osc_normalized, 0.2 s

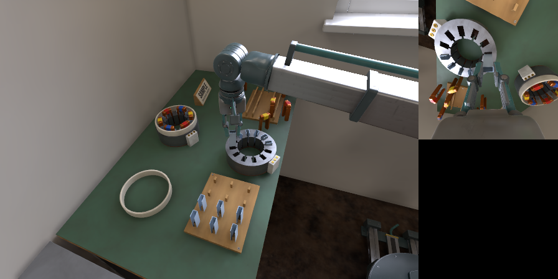R 835 -58 136, 0 0 -100, 91 42 0, 20. Base. Camera 664 434 620, 33 -63 -70, -92 -38 -9

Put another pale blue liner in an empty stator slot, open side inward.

[0.000, 0.000, 0.000, 0.000, 0.000, 0.000, 0.70, 0.000, 0.000, 0.000]
